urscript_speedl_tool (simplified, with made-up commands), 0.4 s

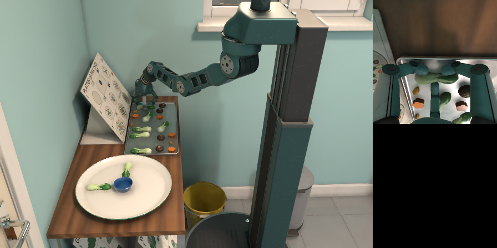R -203 933 1623, -1 100 0, 90 1 -45, 32, tips 0 -23 137, 20 11 136, -23 13 136. Base. Camera 935, 0 54 84, 100 -1 0

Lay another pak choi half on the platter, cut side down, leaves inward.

speedl(in_tool([0.000, 0.000, 0.000, 0.00, 0.00, 0.00]), a=5)
rq_move(212)
set_thumb([0.000, 0.010, 0.000])
set_index([-0.012, -0.005, 0.000])
set_middle([0.000, 0.000, 0.000])
set_base([0.000, 0.000, 0.000])
